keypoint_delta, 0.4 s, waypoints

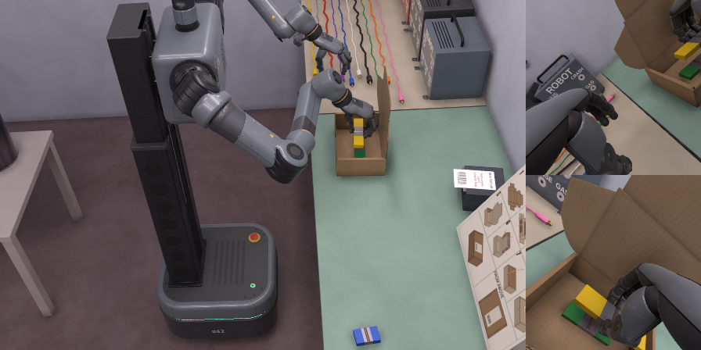R 215 1286 1515, -1 100 0, 100 1 -6, 24, tips 17 23 124, 25 63 125, 6 63 124, -14 62 121. L 151 1246 1794, 4 100 -1, -98 4 19, 61, tips 17 -8 123, 27 -85 125, 6 -86 125, -16 -86 121. Base. Camera 2181, -5 69 72, 100 7 0

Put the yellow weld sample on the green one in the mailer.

R505559502515501501485501503t503531490i498480492m500492497r500495498 L499499499505501499496501501t500500500i500500500m500500500r500500500 B500500500
